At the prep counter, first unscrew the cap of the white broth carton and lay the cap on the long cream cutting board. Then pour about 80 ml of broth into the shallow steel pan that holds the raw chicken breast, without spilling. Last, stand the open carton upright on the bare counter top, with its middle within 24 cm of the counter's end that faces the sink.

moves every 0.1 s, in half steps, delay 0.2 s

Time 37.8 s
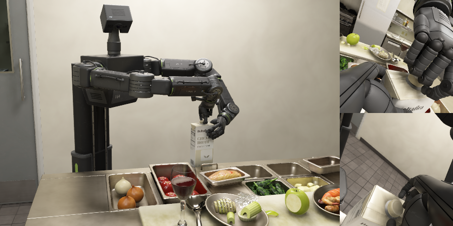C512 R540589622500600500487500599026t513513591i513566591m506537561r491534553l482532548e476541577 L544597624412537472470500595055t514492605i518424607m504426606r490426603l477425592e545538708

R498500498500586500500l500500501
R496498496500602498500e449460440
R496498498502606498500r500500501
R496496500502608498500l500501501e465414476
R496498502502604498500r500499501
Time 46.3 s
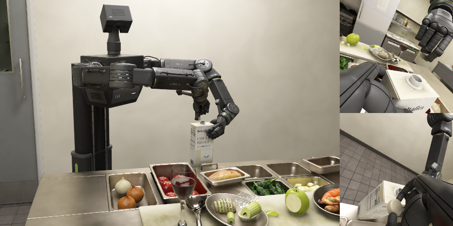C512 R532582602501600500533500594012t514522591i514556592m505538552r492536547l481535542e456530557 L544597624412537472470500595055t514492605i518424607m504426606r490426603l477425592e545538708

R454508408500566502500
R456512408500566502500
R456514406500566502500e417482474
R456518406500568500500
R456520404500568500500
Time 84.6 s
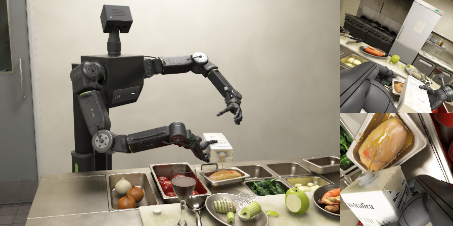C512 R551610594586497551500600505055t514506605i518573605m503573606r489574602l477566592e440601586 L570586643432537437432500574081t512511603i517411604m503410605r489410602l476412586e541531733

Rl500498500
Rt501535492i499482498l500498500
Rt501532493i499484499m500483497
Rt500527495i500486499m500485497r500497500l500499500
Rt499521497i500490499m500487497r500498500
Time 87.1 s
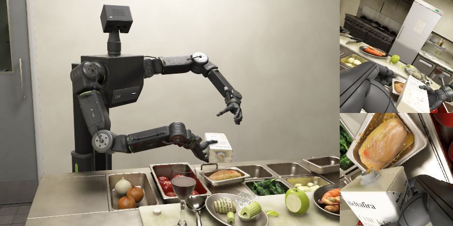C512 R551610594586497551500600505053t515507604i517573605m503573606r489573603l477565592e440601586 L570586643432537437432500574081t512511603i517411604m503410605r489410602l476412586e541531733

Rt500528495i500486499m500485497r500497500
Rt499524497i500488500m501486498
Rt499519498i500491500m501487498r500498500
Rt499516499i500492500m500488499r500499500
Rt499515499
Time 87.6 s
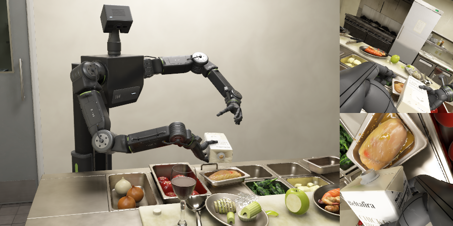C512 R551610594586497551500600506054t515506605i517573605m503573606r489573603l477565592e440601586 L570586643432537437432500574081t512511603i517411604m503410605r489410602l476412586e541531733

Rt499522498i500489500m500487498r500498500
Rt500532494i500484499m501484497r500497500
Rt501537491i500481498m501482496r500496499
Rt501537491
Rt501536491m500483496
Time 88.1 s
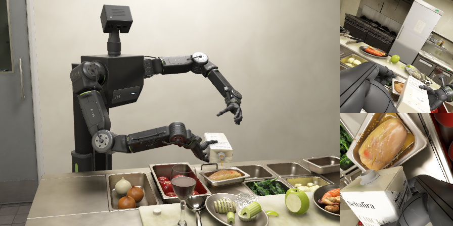C512 R551610594586497551500600506054t515507605i518573606m503573606r489573602l477565592e440601586 L570586643432537437432500574081t512511603i517411604m503410605r489410602l476412586e541531733

R498498500498500500500t500533493i500483499
R498500502494500498500t500527495i500486499m500485497
R498504502488500497500t499522497i500489499m501487498
R496508504484500497500t498517498i500492500m501488498r501498500
R496508502480500495500t498513499i500494500m501489498
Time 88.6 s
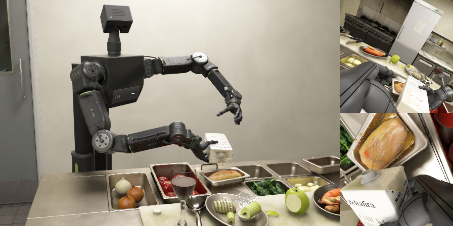C512 R551611594586498551501600502054t515506605i517573605m503572606r489573602l477565592e440601586 L570586643432537437432500574081t512511603i517411604m503410605r489410602l476412586e541531733

R496498502480502495500t498513499e496496492
R496486500480502495500t499518498i500491500m500488498r500498500
R496476500480500497500t500528495i500486499m500485497r500497500
R490476502478500497500t502537491i500481498m500483496r500495500
R461484514478498497500t502537492
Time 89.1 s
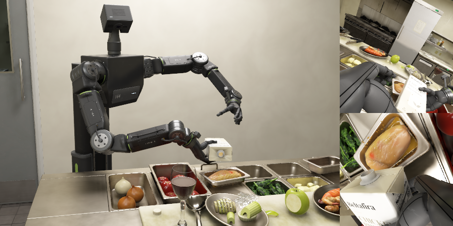C512 R551610595586504550504599486054t514506604i518573605m503572606r490573602l477565592e438600584 L570586643432537437432500574081t512511603i517411604m503410605r489410602l476412586e541531733

R425494527478498497500t502534493i499483499m500483497
R400500537480496499500t501531494i499485499m500484497r500496500
R392502539480496499500t501526496i500488499m500486497r500497500 L494496500
R404502536482496499500t501521498i500490500m501487498
R421502532486496499500t500518498i500492499m501488498r500498500e434508497
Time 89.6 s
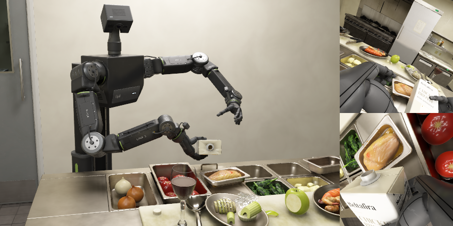C512 R536609600586512550505595468054t513506604i517573605m503572606r489573602l477565591e425604583 L570585643432537437432500574081t512511603i517411604m503410605r489410602l476412586e541531733

R443502523490496498500t501516499i500493500
R459502516494498500500t501524497i500489500m500487498r500497500
R474500509496498500500t502530495i500486499m500485497r500496500
R486498505t503534493i500484498m500484497
Rt503536492i500483498
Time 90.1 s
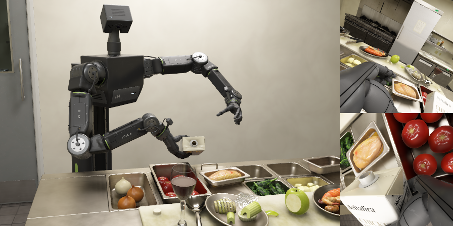C512 R524610605585516550506591460054t511505604i518572606m503572606r489573602l476565591e414605583 L570585643432537437432500574081t512511603i517411604m503410605r489410602l476412586e541531733

Rt503534493i499484498
Rt503531494i499485499
Rt503527495i500488499m501485497
Rt502523498i500490500m501487498r500497500
Rt502519498i500492500m500488498r500498500
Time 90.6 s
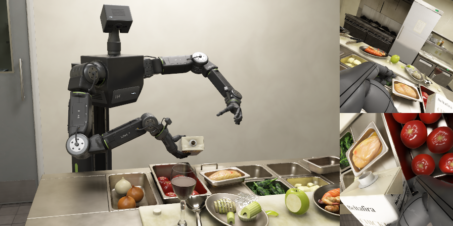C512 R523610605585516551507591459054t511506604i517572605m503572606r489573602l476566591e414605583 L570585643432537437432500574081t512511603i517411604m503410605r489410602l476412586e541531733

Rt502516499i500494500
Rt502515499m500489498
Rt502522498i500491500m500487498
Rt503531495i499486499m500485497r500496500
Rt503535493i499484498m500484497
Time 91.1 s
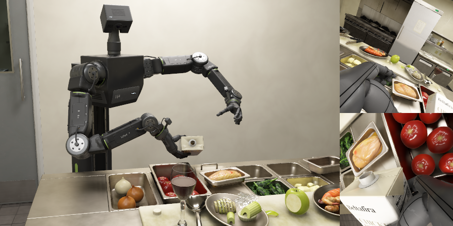C512 R523610605585516551507591459055t511505604i518572606m503572606r489574602l476566591e414605583 L570585643432537437432500574081t512511603i517411604m503410605r489410602l476412586e541531733

hold
Rt503533494m501484497
Rt503531494i500486499
Rt503529495i500487499m501485497
Rt503527496i500488499m500486497
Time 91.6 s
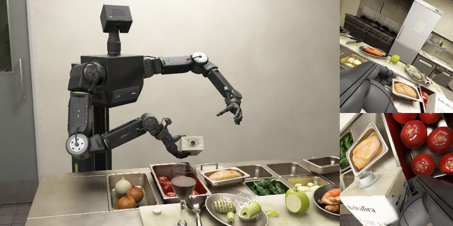C512 R523610605585516551507591459054t511506604i517572605m503572606r489573602l476566591e414605583 L570585643432537437432500574081t512511603i517411604m503410605r489410602l476412586e541531733

Rt503522498i500490500m500487498r500497500
Rt502520498i500492500m500488498r500498500
Rt502522498i500490500m501487498r500497500
Rt503527496i500488499m501486497
Rt503531494i500486498m500484497r500496500
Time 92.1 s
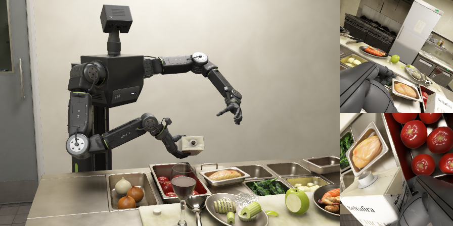C512 R523610605585516551507591459055t511505604i518572606m503572606r489574602l476566591e414605583 L570585643432537437432500574081t512511603i517411604m503410605r489410602l476412586e541531733

Rt503534494i499484499m500484497
Rt503533494i499485499
Rt503530495i499486499m500485497
hold
Rt503529495i500487499
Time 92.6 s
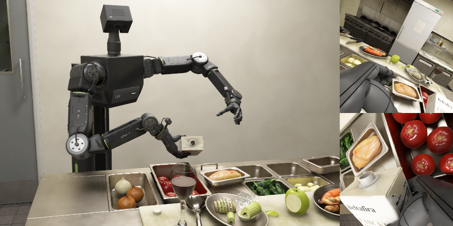C512 R523610605585516551507591459054t511506604i517572605m503572606r489573602l476566591e414605583 L570585643432537437432500574081t512511603i517411604m503410605r489410602l476412586e541531733

Rt503528496
Ri500488499
Rt503527496
Rm501486498
hold
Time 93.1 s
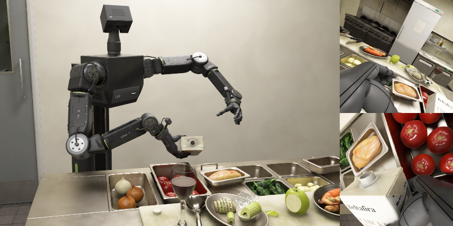C512 R523610605585516551507591459054t512506604i517572605m503572606r489573602l476566591e414605583 L570585643432537437432500574081t512511603i517411604m503410605r489410602l476412586e541531733

hold
hold
hold
hold
hold
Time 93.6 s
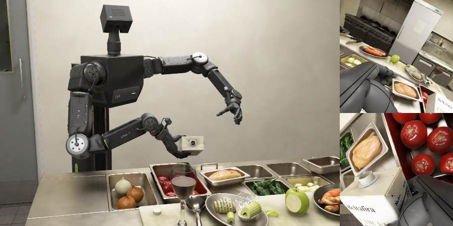C512 R523610605585516551507591459054t512506604i518572605m503573606r489573602l476566591e414605583 L570585643432537437432500574081t512511603i517411604m503410605r489410602l476412586e541531733

hold
hold
hold
hold
hold
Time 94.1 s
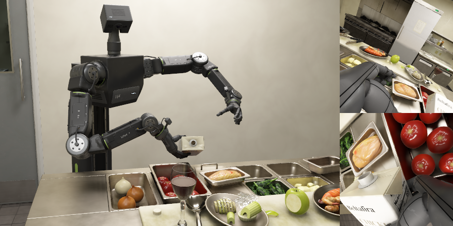C512 R523610605585516551507591459054t512506604i518572605m503573606r489573602l476566591e414605583 L570585643432537437432500574081t512511603i517411604m503410605r489410602l476412586e541531733

hold
hold
hold
hold
hold
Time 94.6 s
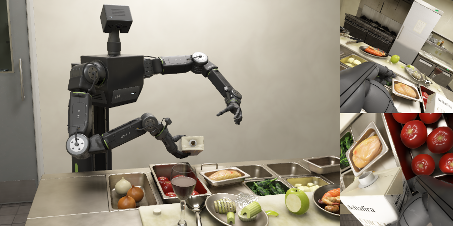C512 R523610605585516551507591459054t512506604i518572605m503573606r489573602l476566591e414605583 L570585643432537437432500574081t512511603i517411604m503410605r489410602l476412586e541531733

hold
hold
hold
hold
hold
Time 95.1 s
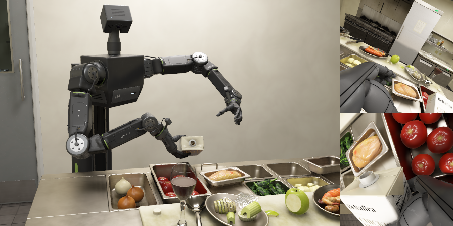C512 R523610605585516551507591459054t512506604i518572605m503573606r489573602l476566591e414605583 L570585643432537437432500574081t512511603i517411604m503410605r489410602l476412586e541531733

hold
hold
hold
hold
hold
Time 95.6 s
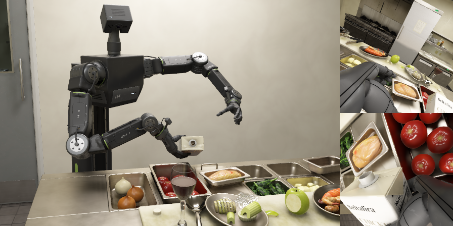C512 R523610605585516551507591459054t512506604i518572605m503573606r489573602l476566591e414605583 L570585643432537437432500574081t512511603i517411604m503410605r489410602l476412586e541531733

hold
hold
hold
hold
hold
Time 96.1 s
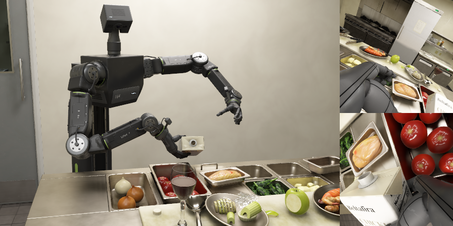C512 R523610605585516551507591459054t512506604i518572605m503573606r489573602l476566591e414605583 L570585643432537437432500574081t512511603i517411604m503410605r489410602l476412586e541531733

hold
hold
hold
hold
hold
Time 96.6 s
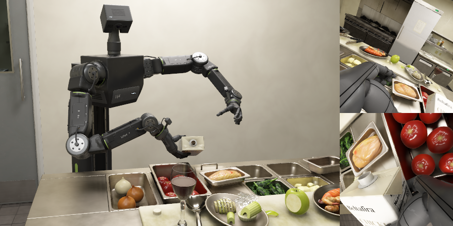C512 R523610605585516551507591459054t512506604i518572605m503573606r489573602l476566591e414605583 L570585643432537437432500574081t512511603i517411604m503410605r489410602l476412586e541531733

hold
hold
hold
hold
hold
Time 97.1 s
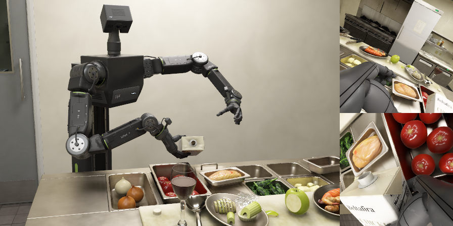C512 R523610605585516551507591459054t512506604i518572605m503573606r489573602l476566591e414605583 L570585643432537437432500574081t512511603i517411604m503410605r489410602l476412586e541531733

hold
hold
hold
hold
hold
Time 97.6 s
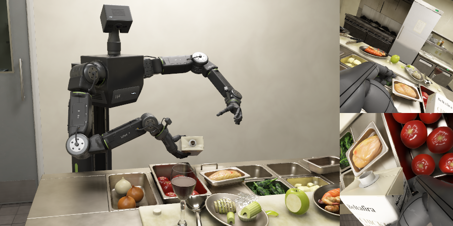C512 R523610605585516551507591459054t512506604i518572605m503573606r489573602l476566591e414605583 L570585643432537437432500574081t512511603i517411604m503410605r489410602l476412586e541531733

hold
hold
hold
hold
hold
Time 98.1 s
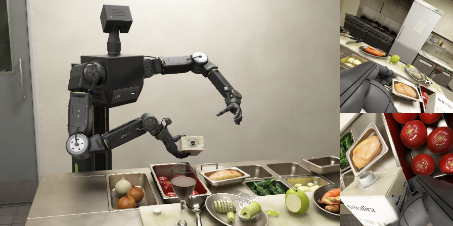C512 R523610605585516551507591459054t512506604i518572605m503573606r489573602l476566591e414605583 L570585643432537437432500574081t512511603i517411604m503410605r489410602l476412586e541531733

hold
hold
hold
hold
hold
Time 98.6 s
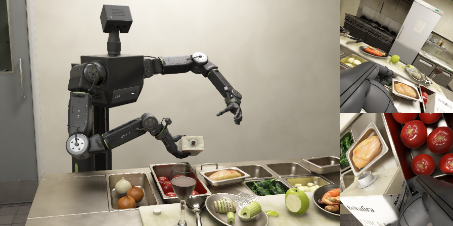C512 R523610605585516551507591459054t512506604i518572605m503573606r489573602l476566591e414605583 L570585643432537437432500574081t512511603i517411604m503410605r489410602l476412586e541531733

hold
hold
hold
hold
hold
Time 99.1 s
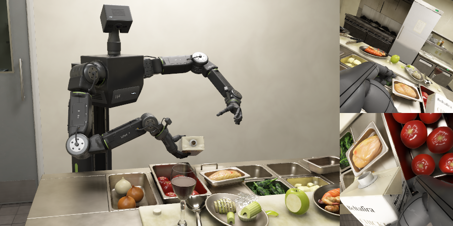C512 R523610605585516551507591459054t512506604i518572605m503573606r489573602l476566591e414605583 L570585643432537437432500574081t512511603i517411604m503410605r489410602l476412586e541531733

hold
hold
hold
hold
hold
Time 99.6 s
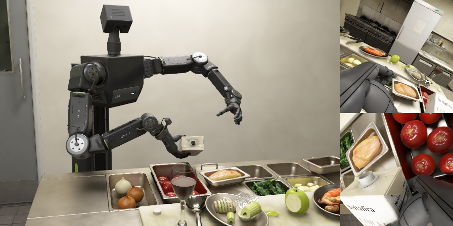C512 R523610605585516551507591459054t512506604i518572605m503573606r489573602l476566591e414605583 L570585643432537437432500574081t512511603i517411604m503410605r489410602l476412586e541531733

hold
hold
hold
hold
hold
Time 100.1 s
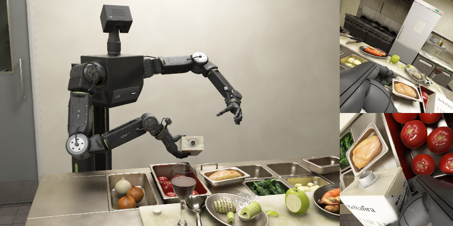C512 R523610605585516551507591459054t512506604i518572605m503573606r489573602l476566591e414605583 L570585643432537437432500574081t512511603i517411604m503410605r489410602l476412586e541531733

hold
hold
hold
hold
hold
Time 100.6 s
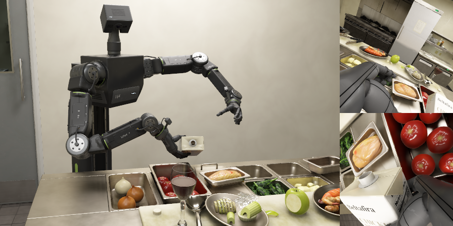C512 R523610605585516551507591459054t512506604i518572605m504573606r489573602l476566591e414605583 L570585643432537437432500574081t512511603i517411604m503410605r489410602l476412586e541531733

hold
hold
hold
hold
hold
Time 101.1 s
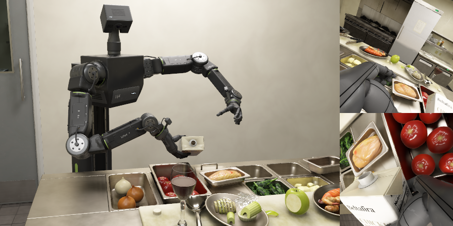C512 R523610605585516551507591459054t512506604i518572605m504573606r489573602l476566591e414605583 L570585643432537437432500574081t512511603i517411604m503410605r489410602l476412586e541531733

hold
hold
hold
hold
hold
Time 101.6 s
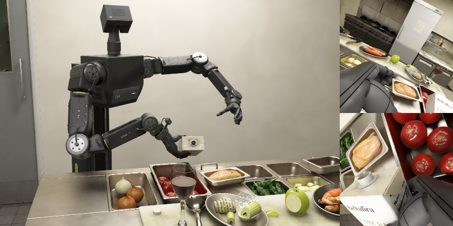C512 R523610605585516551507591459054t512506604i518572605m504573606r489573602l476566591e414605583 L570585643432537437432500574081t512511603i517411604m503410605r489410602l476412586e541531733

hold
hold
hold
hold
hold
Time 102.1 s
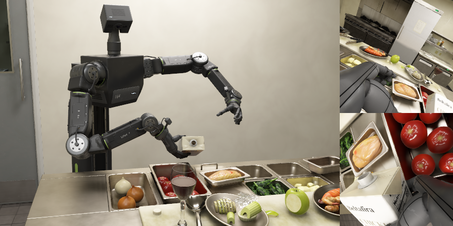C512 R523610605585516551507591459054t512506604i518572605m503573606r489573602l476566591e414605583 L570585643432537437432500574081t512511603i517411604m503410605r489410602l476412586e541531733

hold
hold
hold
hold
hold
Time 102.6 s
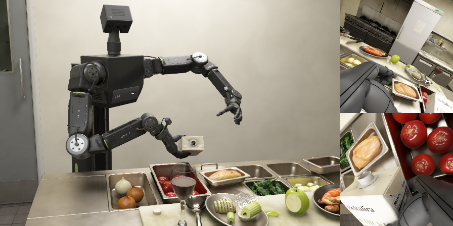C512 R523610605585516551507591459054t512506604i518572605m503573606r489573602l476566591e414605583 L570585643432537437432500574081t512511603i517411604m503410605r489410602l476412586e541531733

hold
hold
hold
hold
hold
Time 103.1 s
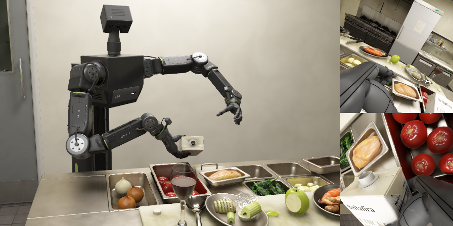C512 R523610605585516551507591459054t512506604i518572605m504573606r489573602l476566591e414605583 L570585643432537437432500574081t512511603i517411604m503410605r489410602l476412586e541531733

hold
hold
hold
hold
hold
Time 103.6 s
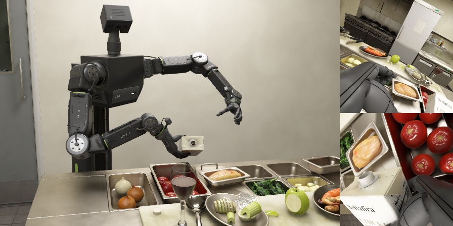C512 R523610605585516551507591459054t512506604i518572605m504573606r489573602l476566591e414605583 L570585643432537437432500574081t512511603i517411604m503410605r489410602l476412586e541531733

hold
hold
hold
hold
hold
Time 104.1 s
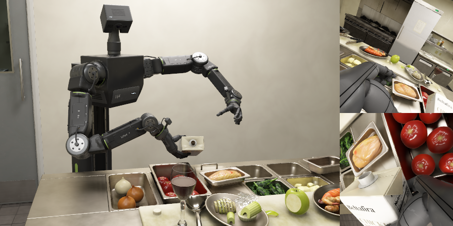C512 R523610605585516551507591459054t512506604i518572605m504573606r489573602l476566591e414605583 L570585643432537437432500574081t512511603i517411604m503410605r489410602l476412586e541531733

hold
hold
hold
hold
hold
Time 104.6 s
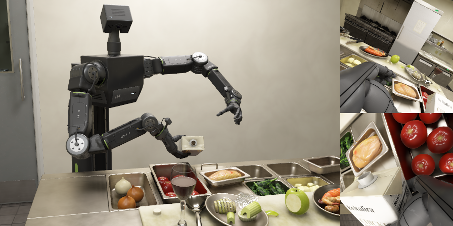C512 R523610605585516551507591459054t512506604i518572605m504573606r489573602l476566591e414605583 L570585643432537437432500574081t512511603i517411604m503410605r489410602l476412586e541531733

hold
hold
hold
hold
hold
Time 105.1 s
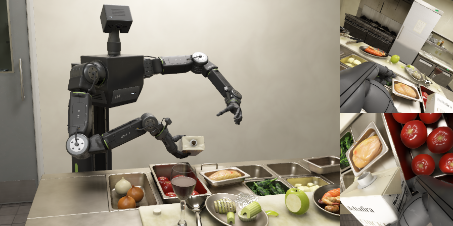C512 R523610605585516551507591459054t512506604i518572605m504573606r489573602l476566591e414605583 L570585643432537437432500574081t512511603i517411604m503410605r489410602l476412586e541531733

hold
hold
hold
hold
hold
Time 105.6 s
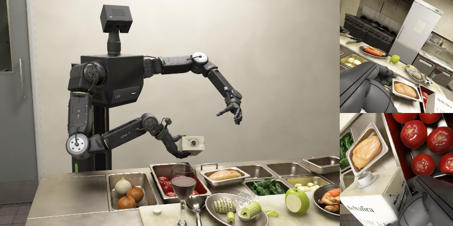C512 R523610605585516551507591459054t512506604i518572605m504573606r489573602l476566591e414605583 L570585643432537437432500574081t512511603i517411604m503410605r489410602l476412586e541531733

hold
hold
hold
hold
hold
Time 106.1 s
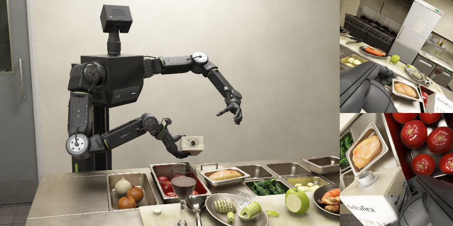C512 R523610605585516551507591459054t512506604i518572605m504573606r489573602l476566591e414605583 L570585643432537437432500574081t512511603i517411604m503410605r489410602l476412586e541531733

hold
hold
hold
hold
R510496496504500500500
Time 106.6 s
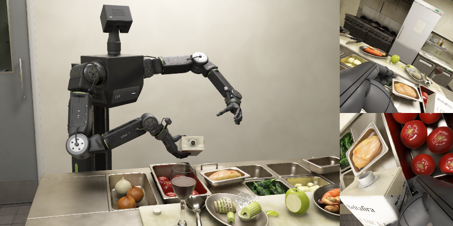C512 R523610605585516551507591459054t512506604i518572605m504573606r489573602l476566591e414605583 L570585643432537437432500574081t512511603i517411604m503410605r489410602l476412586e541531733

R524492489504498500500
R543488480506496502500
R557486473506496502500
R567484471506496504500
R569482469506494504500
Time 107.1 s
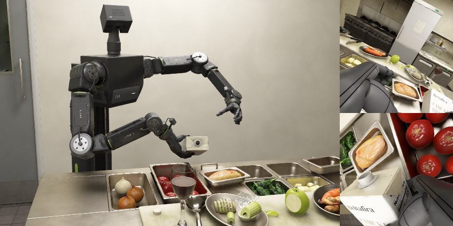C512 R530609602583516553507592462054t512506604i518572605m504573606r489573602l476566591e421604582 L570585643432537437432500574081t512511603i517411604m503410605r489410602l476412586e541531733

R569482471506494504500
R567482471506494502500e571468487
R557484473504496502500
R547486478504498502500
R533488482502498502500
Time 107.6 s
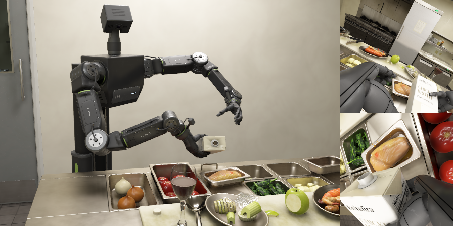C512 R546606596580516557506594466054t512506604i518572605m504573606r489573602l476566591e437598580 L570585643432537437432500574081t512511603i517411604m503410605r489410602l476412586e541531733

R524490489
R512494493502500500500
hold
hold
hold
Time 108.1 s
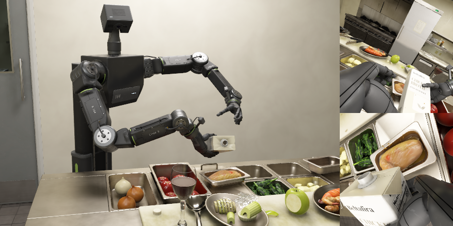C512 R552604594580516558505594467054t512506604i518572605m504573606r489573602l476566591e442596579 L570586643432537437432500574081t512511603i517411604m503410605r489410602l476412586e541531733

hold
hold
hold
hold
hold
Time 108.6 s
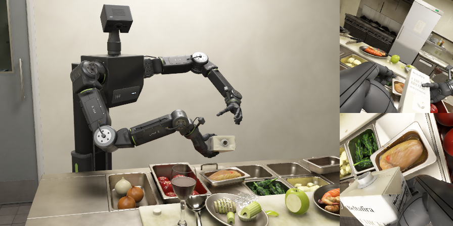C512 R552604594580516558505594467054t512506604i518572605m504573606r489574602l476566591e442596579 L570585643432537437432500574081t512511603i517411604m503410605r489410602l476412586e541531733

hold
hold
hold
hold
hold
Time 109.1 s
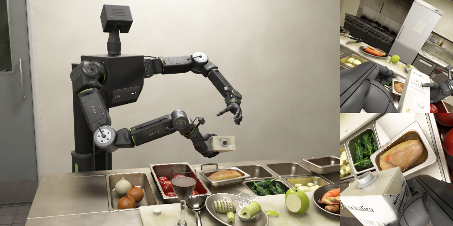C512 R552604594580516558505594467054t512506604i518572605m504573606r489574602l477566591e442596579 L570585643432537437432500574081t512511603i517411604m503410605r489410602l476412586e541531733

hold
hold
hold
hold
hold
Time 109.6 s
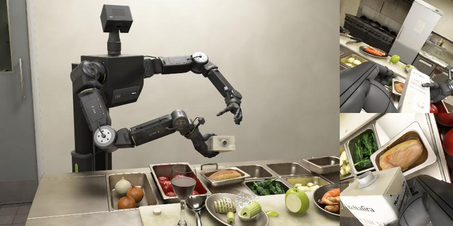C512 R552604594580516558505594467054t512506604i518572605m504573606r489574602l476566591e442596579 L570585643432537437432500574081t512511603i517411604m503410605r489410602l476412586e541531733

hold
hold
hold
hold
hold
